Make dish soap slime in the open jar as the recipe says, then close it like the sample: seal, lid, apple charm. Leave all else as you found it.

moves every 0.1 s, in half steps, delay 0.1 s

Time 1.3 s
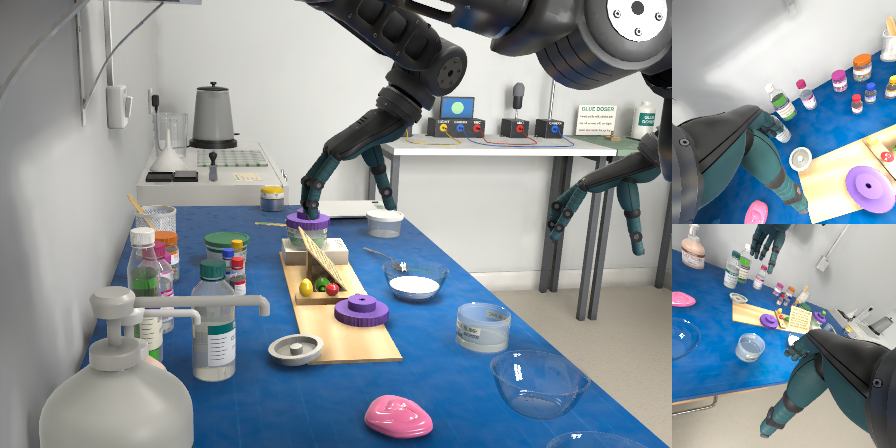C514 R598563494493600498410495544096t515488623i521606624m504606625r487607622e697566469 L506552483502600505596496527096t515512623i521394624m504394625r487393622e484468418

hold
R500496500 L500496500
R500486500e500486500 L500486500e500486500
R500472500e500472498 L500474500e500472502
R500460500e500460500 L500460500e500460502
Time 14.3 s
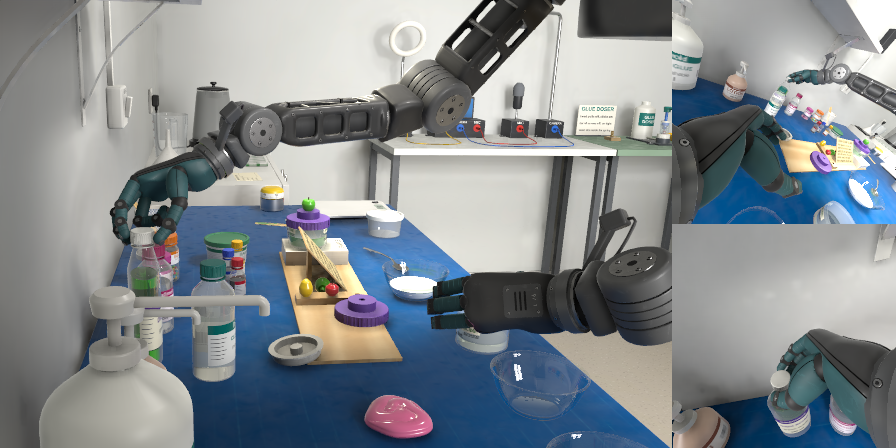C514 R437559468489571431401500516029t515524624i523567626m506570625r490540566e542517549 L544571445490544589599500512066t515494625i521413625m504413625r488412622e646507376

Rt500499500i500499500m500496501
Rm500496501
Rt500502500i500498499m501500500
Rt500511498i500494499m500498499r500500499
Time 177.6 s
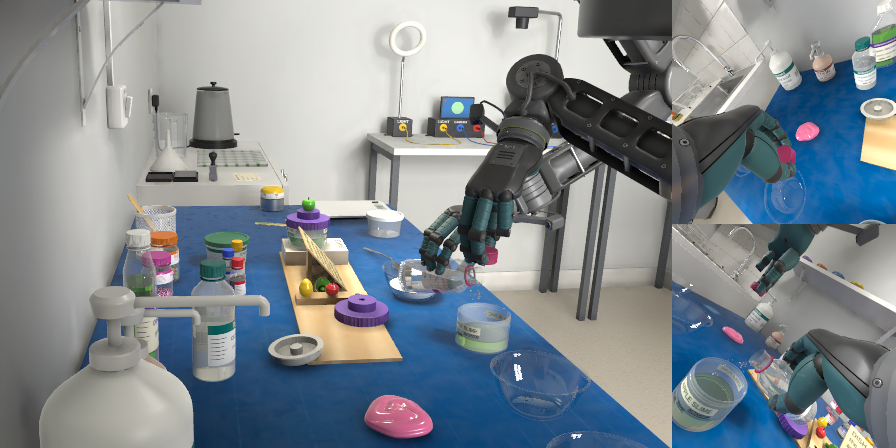C514 R544579502452583470442445441044t516516624i522575626m504574625r488571622e650509566 L549558458500600500556500583025t516471624i524432625m507430625r490457556e622533413

R500496498503500503500e501500502
Re499500506
Lt500484495
R500498500500500502500
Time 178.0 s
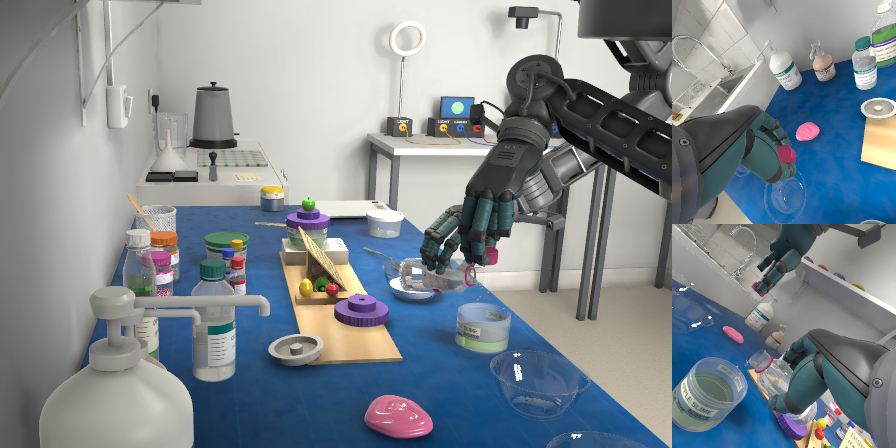C514 R544579501451583471442445440044t516516624i522575626m504574625r488571622e650509567 L549558458500600500556500583025t516471624i524432625m507430625r490457556e622533414

R500500500
hold
hold
hold
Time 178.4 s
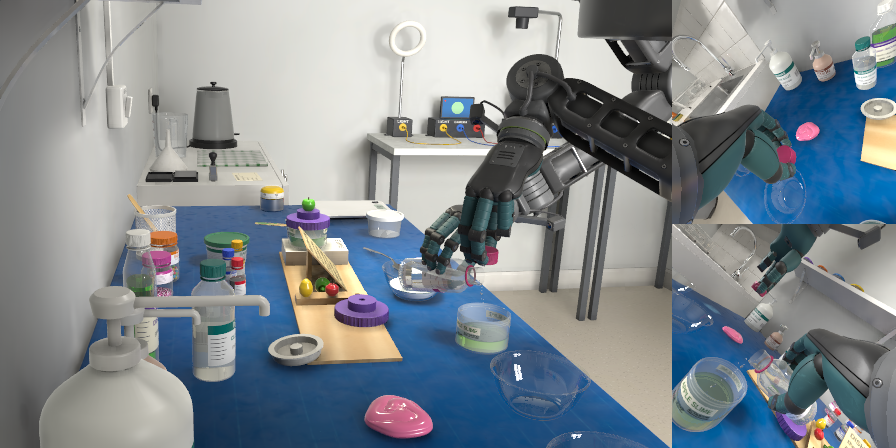C514 R544579501451582471442444440044t516516624i522575626m504574625r488571622e650509565 L549558458500600500556500583025t515471624i524432625m507429625r490457556e622533414

hold
hold
hold
hold
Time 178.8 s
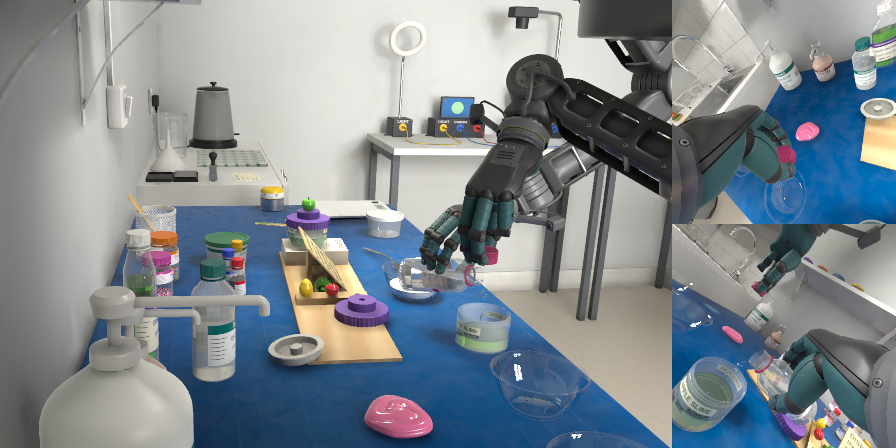C514 R544579501451582471442444440044t516516624i522575626m504574625r488571622e650509565 L549558458500600500556500583025t515471624i524432625m507429625r490457556e622533414

hold
hold
hold
hold
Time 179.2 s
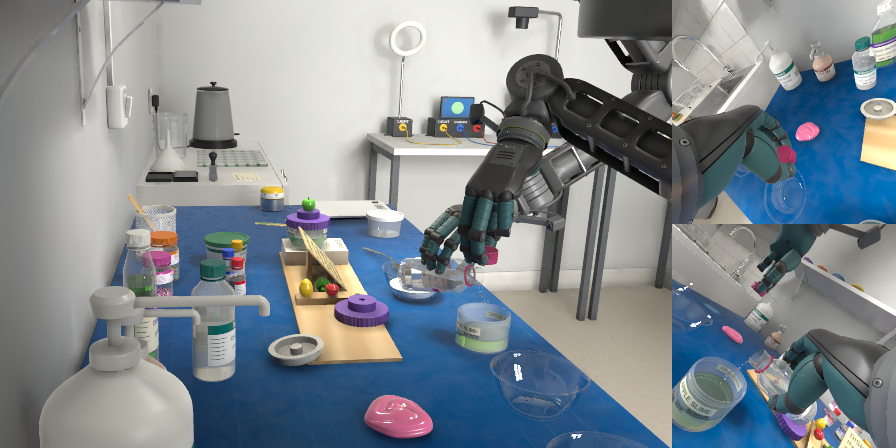C514 R544579501451582471442444440044t516516624i522575626m504574625r488571622e650509565 L549558458500600500556500583025t515471624i524432625m507429625r490457556e622533413

hold
R500498500501500502500e498500510
R500498500503500503500e498500510
R500498500
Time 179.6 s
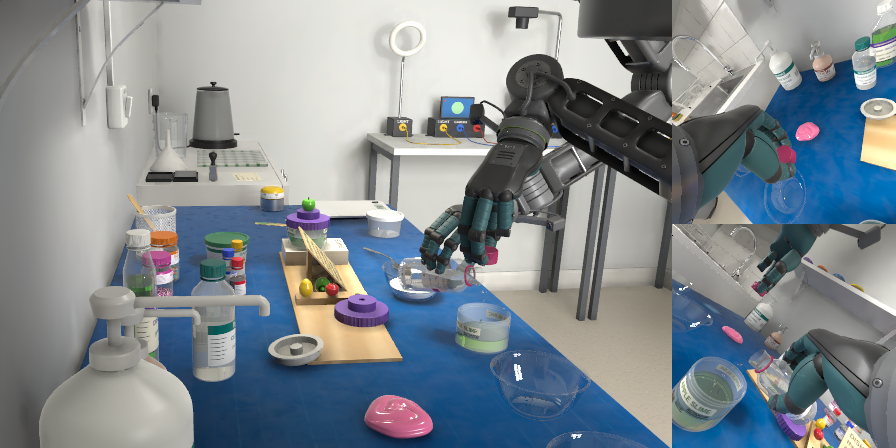C514 R544579501450582471443444440044t516516624i522575626m504574625r488571622e650509566 L549558458500600500556500583025t515471624i524432625m507429625r490457556e622533413

hold
hold
hold
hold
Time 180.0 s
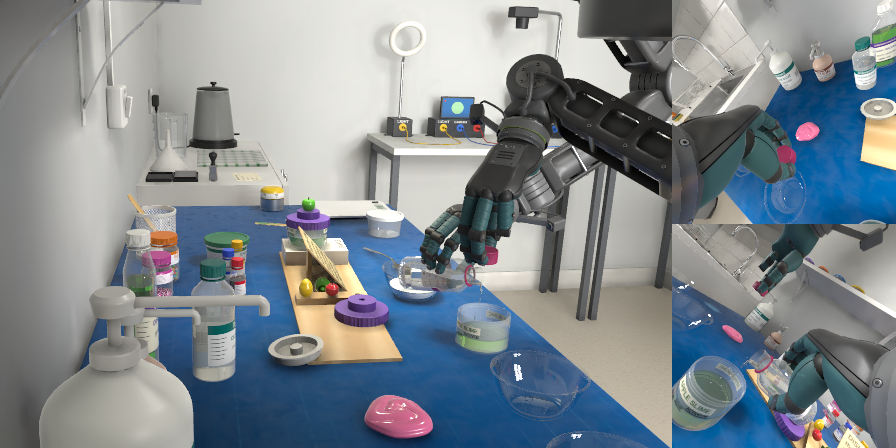C514 R544579501450582472443445439044t516516624i522575626m504574625r488571622e650509567 L549558458500600500556500583025t515471624i524432625m507429625r490457556e622533414

hold
hold
hold
hold
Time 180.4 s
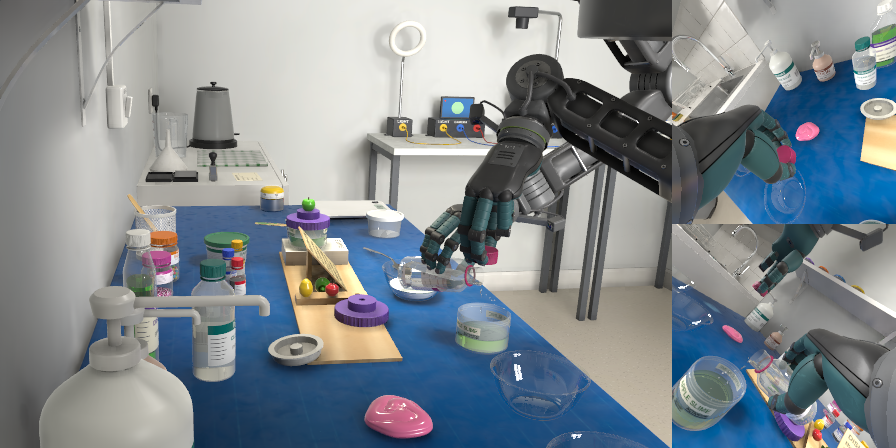C514 R544579501450582472443445439044t516516624i522575626m504574625r488571622e650509567 L549558458500600500556500583025t515471624i524432625m507429625r490457556e622533414

hold
hold
hold
hold
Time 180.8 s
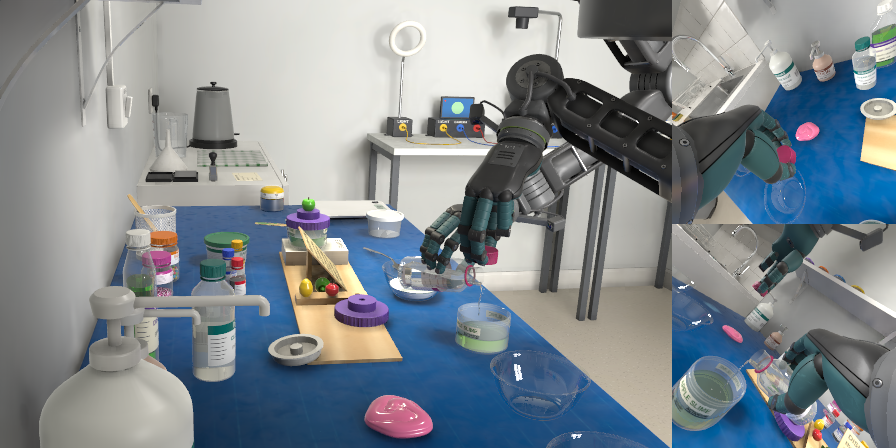C514 R544579501450582472443445439044t516516624i522575626m504574625r488571622e650509567 L549558458500600500556500583025t515471624i524432625m507429625r490457556e622533414

hold
R500498500501500502500
R502496500e502498500
R502498499501500502500e499498504
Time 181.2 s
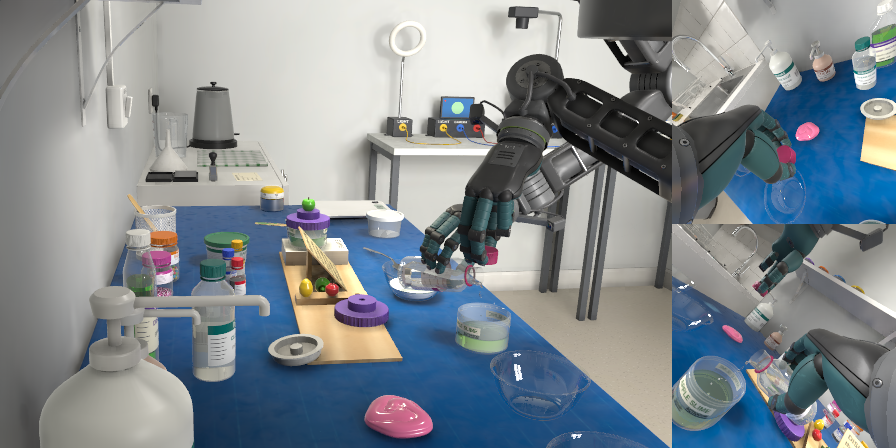C514 R544579501449582473444444439044t516516624i522575626m504574625r488571622e651508566 L549558458500600500556500583025t515471624i524432625m507429625r490457556e622533414

R500498500e497500503
hold
hold
hold
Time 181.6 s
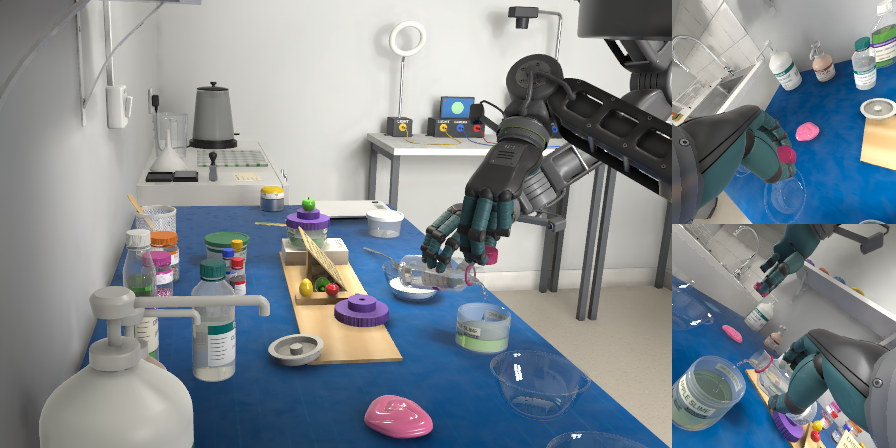C514 R544579501449581473444444439044t516516624i522575626m504574625r488571622e650508567 L549558458500600500556500583025t515471624i524432625m507429625r490457556e622533413

hold
hold
hold
hold
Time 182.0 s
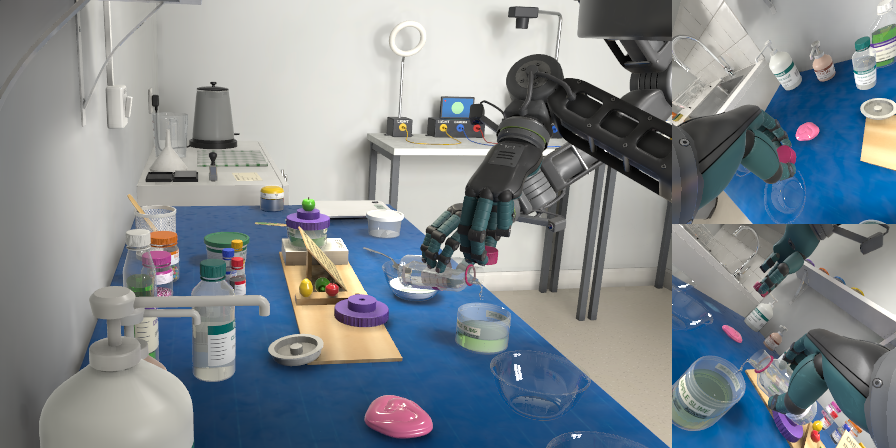C514 R544579501449581473444444439044t516516624i522575626m504574625r488571622e650508567 L549558458500600500556500583025t515471624i524432625m507429625r490457556e622533413

hold
Lt502484495m499507498
hold
hold
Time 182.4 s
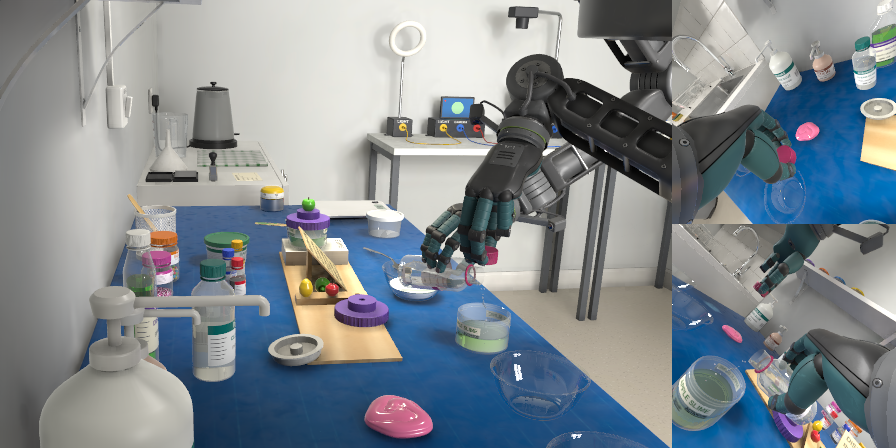C514 R544579501449581473444444439044t516516624i522575626m504574625r488571622e650508567 L549558458500600500556500583025t515471624i524432625m506429625r490457556e622533413

hold
hold
hold
hold
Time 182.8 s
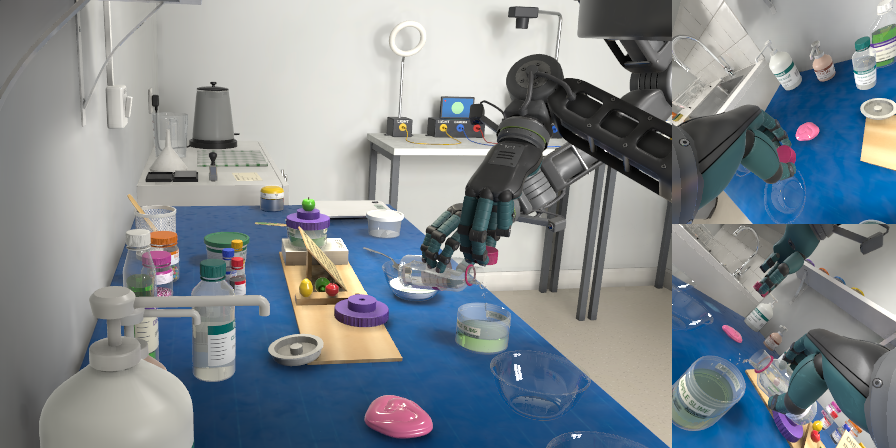C514 R544579501449581473444444439044t516516624i522575626m504574625r488571622e650508567 L549558458500600500556500583025t516470624i524432625m506429625r490457556e622533413

hold
hold
hold
hold
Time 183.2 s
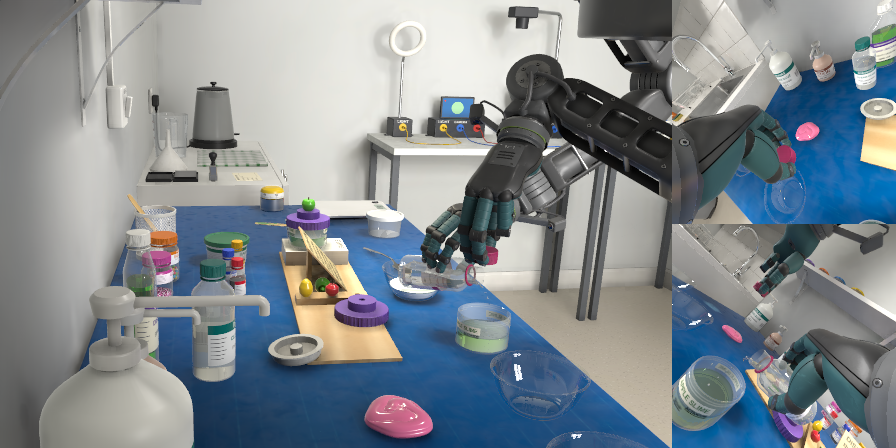C514 R544579501449581473444444439044t516516624i522575626m504574625r488571622e650508567 L549558458500600500556500583025t516470624i524432625m506429625r490457556e622533413

hold
hold
hold
hold
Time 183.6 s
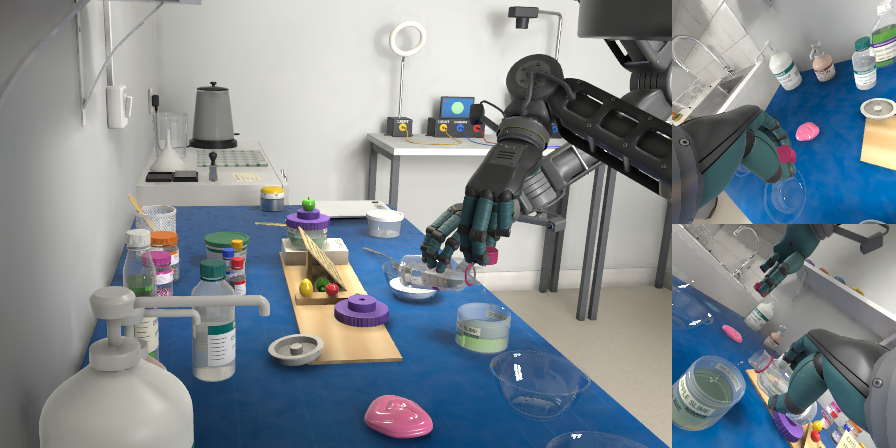C514 R544579501449581473444444439044t516516624i522575626m504574625r488571622e650508567 L549558458500600500556500583025t516470624i524432625m506429625r490457556e622533413

hold
hold
hold
hold
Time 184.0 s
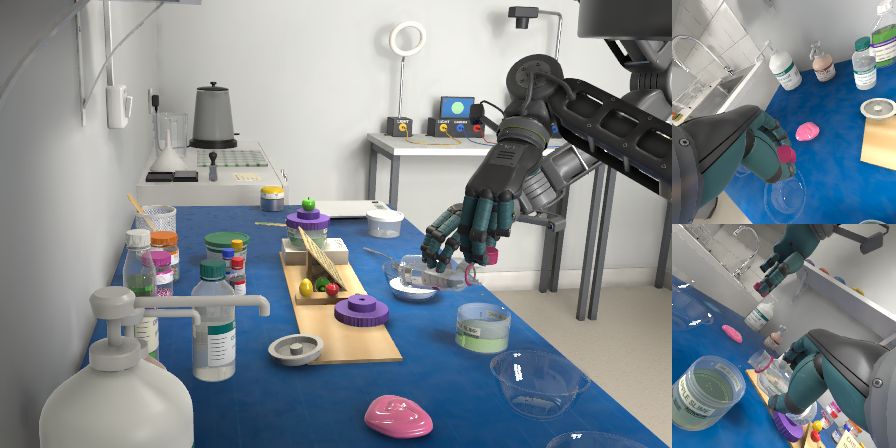C514 R544579501449581473444444439044t516516624i522575626m504574625r488571622e650508567 L549558458500600500556500583025t516470624i524432625m506429625r490457556e622533413

R500500500499500498500
R498500501490500489500 Lt500485495
R497502503482500479500
R494502507479500475500
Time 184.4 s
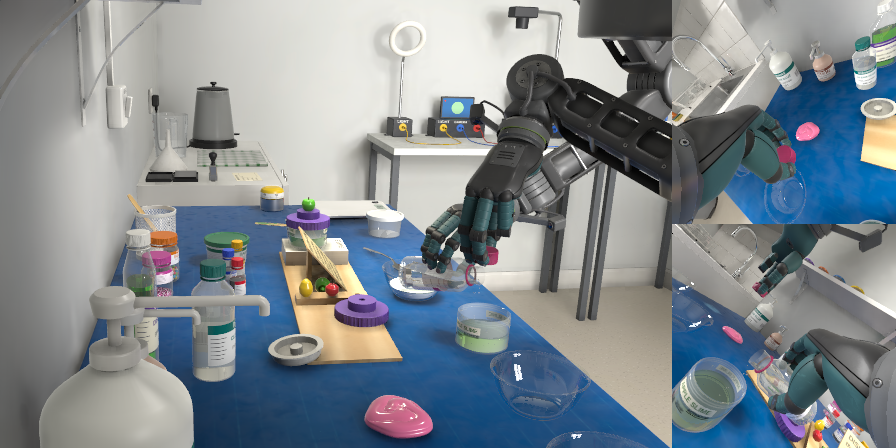C514 R545579501451582471442444440044t516516624i522575626m504574625r488571622e649509570 L549558458500600500556500583025t516470624i524432625m506429625r490457556e622533413

R494502507479500475500
R497502503488500483500
hold
hold
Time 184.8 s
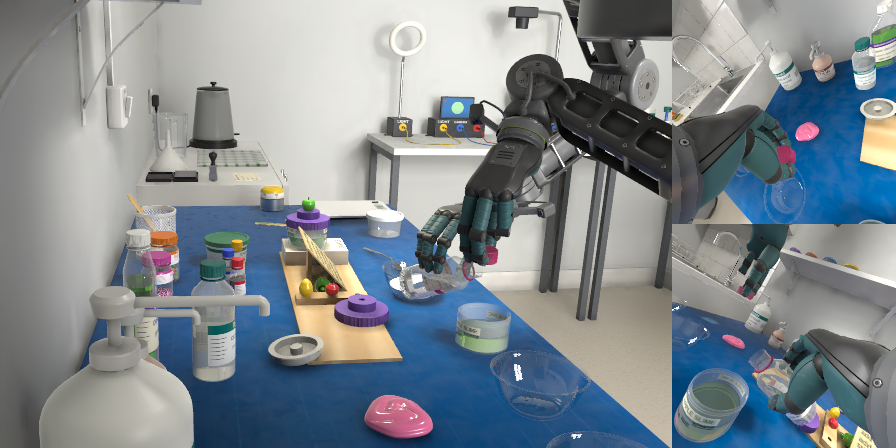C514 R544579502466585459433447447044t516516624i522575626m504574625r488571622e637511587 L549558458500600500556500583025t515470624i524432625m506429625r490457556e622533413

hold
hold
hold
hold
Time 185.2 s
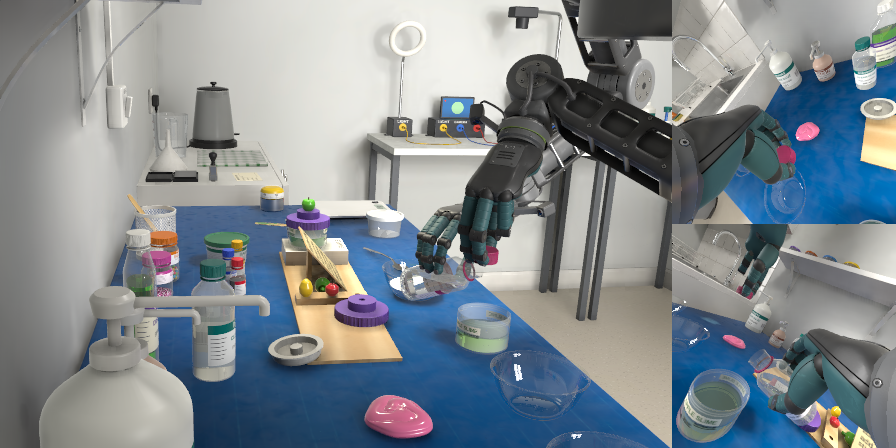C514 R544579502465585459433447447044t516516624i522575626m504574625r488571622e637511586 L549558458500600500556500583025t515470624i524432625m506429625r490457556e622533413

hold
hold
hold
hold
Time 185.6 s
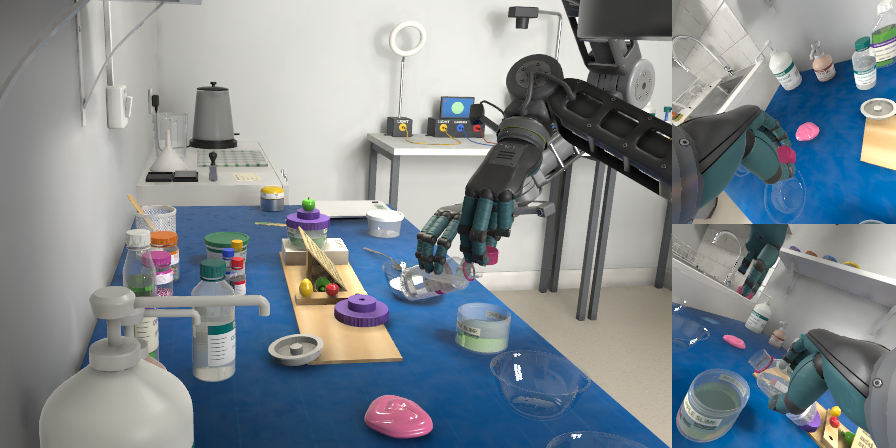C514 R544579501465585459433447447044t516516624i522575626m504574625r488571622e637511586 L549558458500600500556500583025t515470624i524432625m506429625r490457556e622533414

hold
hold
hold
hold
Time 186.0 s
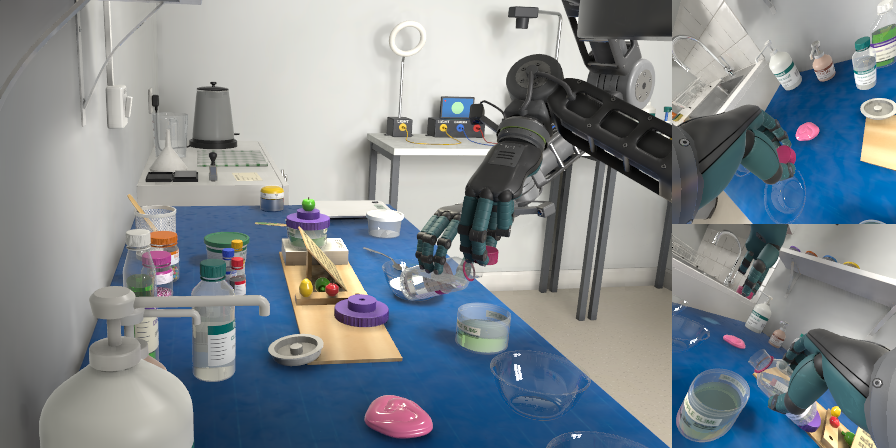C514 R544579501465585459433447447044t516516624i522575626m504574625r488571622e637511586 L549558458500600500556500583025t515470624i524432625m506429625r490457556e622533414

hold
hold
hold
hold
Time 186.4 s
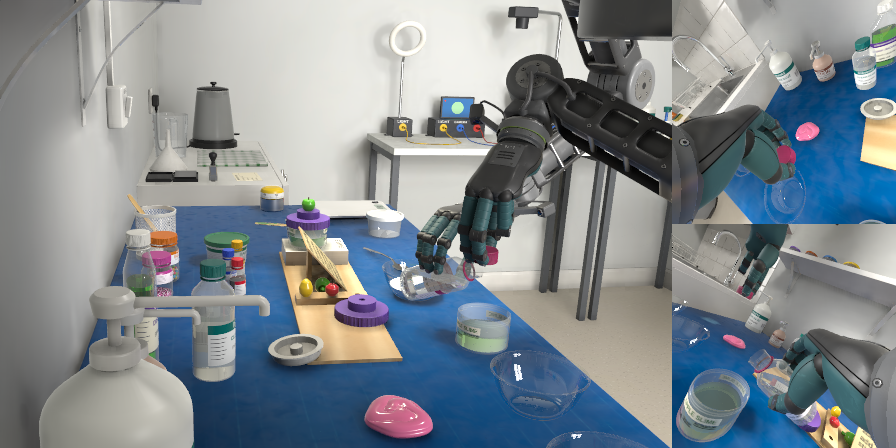C514 R544579501465585459433447447044t516516624i522575626m504574625r488571622e637511586 L549558458500600500556500583025t515470624i524432625m506429625r490457556e622533414

R500500500494500492500
R500500500487500485500
R500500502479500475500
R500500500474500469500
